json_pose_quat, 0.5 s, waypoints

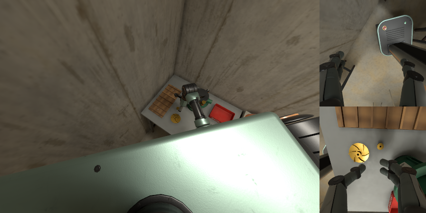R 414 -261 124, 0 0 -100, 72 -70 0, 32, tips 0 -25 145, 12 24 146, -12 24 147. L 69 276 53, 0 0 -100, -27 -96 0, 126, tips 0 75 146, 12 -74 147, -12 -74 147. Base. Camera 110 -13 867, 42 -10 -90, -23 -97 0
{"right": {"position": [0.414, -0.261, 0.124], "rotation": [0.000, 0.921, 0.389, -0.001], "gripper": 0.032, "thumb": [0.000, -0.025, 0.145], "index": [0.012, 0.024, 0.146], "middle": [-0.012, 0.024, 0.147]}, "left": {"position": [0.069, 0.276, 0.053], "rotation": [0.000, -0.991, 0.136, 0.000], "gripper": 0.126, "thumb": [0.000, 0.075, 0.146], "index": [0.012, -0.074, 0.147], "middle": [-0.012, -0.074, 0.147]}, "base": [0.000, 0.000, 0.000]}

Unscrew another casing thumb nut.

{"right": {"position": [0.391, -0.314, 0.209], "rotation": [-0.001, 0.995, -0.104, -0.004], "gripper": 0.033, "thumb": [0.000, -0.026, 0.145]}, "left": {"position": [0.070, 0.275, 0.053], "rotation": [0.001, -0.991, 0.136, 0.000], "thumb": [0.000, 0.075, 0.145]}}
